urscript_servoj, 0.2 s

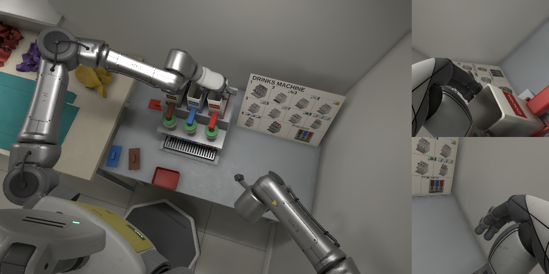R joints 106 85 -111 134 -120 76 -68, 475 -331 342, 0 0 -100, 82 -57 0, 66, tips 12 9 134, 26 92 136, 7 92 135, -11 43 71. L joints 92 51 -95 104 81 -26 6, 698 30 354, 22 -5 -97, -31 94 -12, 49, tips 13 -18 134, 26 -83 135, 7 -83 135, -11 -46 60. Torso joints 783. Base. Camera 259 -214 1271, 27 18 -94, 55 -83 0
servoj([1.8529, 1.4752, -1.9355, 2.3415, -2.0952, 1.3246, -1.1953]) # right
rq_move(92) # right
set_thumb([0.012, 0.009, 0.134]) # right
set_index([0.026, 0.092, 0.136]) # right
set_middle([0.007, 0.092, 0.135]) # right
set_ring([-0.011, 0.043, 0.071]) # right
servoj([1.6125, 0.8948, -1.6607, 1.8206, 1.4065, -0.4529, 0.0988]) # left
rq_move(134) # left
set_thumb([0.013, -0.018, 0.134]) # left
set_index([0.026, -0.083, 0.135]) # left
set_middle([0.007, -0.083, 0.135]) # left
set_ring([-0.011, -0.046, 0.060]) # left
set_torso([0.783])
set_base([0.000, 0.000, 0.0000])

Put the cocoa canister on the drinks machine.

set_index([0.026, 0.091, 0.136]) # right
servoj([1.6455, 0.8459, -1.6848, 1.8058, 1.3687, -0.5252, 0.1398]) # left
rq_move(169) # left
set_thumb([0.018, -0.062, 0.118]) # left
set_index([0.024, -0.059, 0.129]) # left
set_middle([0.006, -0.059, 0.127]) # left
set_ring([-0.011, -0.045, 0.061]) # left
